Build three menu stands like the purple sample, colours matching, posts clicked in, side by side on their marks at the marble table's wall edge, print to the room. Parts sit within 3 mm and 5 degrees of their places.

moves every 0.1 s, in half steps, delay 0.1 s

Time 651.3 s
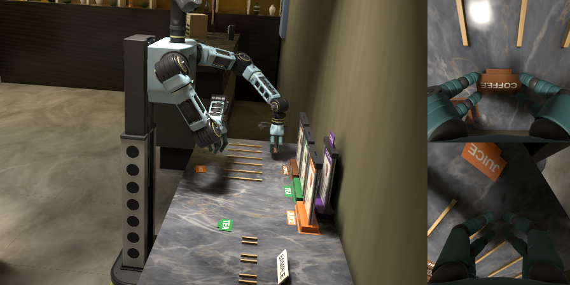C519 R514676727500600501435500576014t518485631i519515631m481515631r481485632e501633653 L586683753500600500510500599057t518537620i519464619m481464619r481537620e540589800

hold
hold
hold
hold
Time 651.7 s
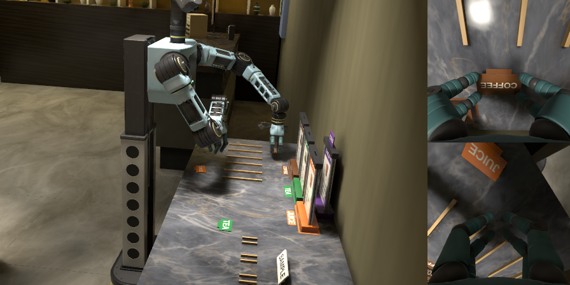C519 R514676728500600500435500576014t518485631i519515631m481515631r481485632e501633653 L586684754500600500510500599057t518537620i519464619m481464619r481537620e540589801

hold
R510488490513506501500t500497500i500503500m500503500r500497500 L496492495494512499500
R523472479527514501500 L494486494485524498500
R550444459542524503500 L490476490474542497500
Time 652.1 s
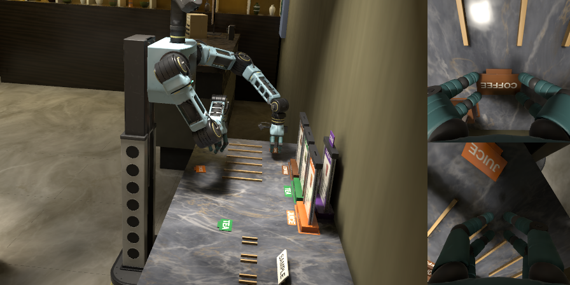C519 R515675727500600505437496577017t518483631i519517631m481517631r481483632e501633650 L586683754500600498515502599057t518537620i519464619m481464619r481537620e539589802

R572420442550530505500 L486466483466554495500
R590402429551532508500 L483454477462560490500
R598392427549534511500 L479446472461562487500
R603388427544534511500 L475438467460564485500
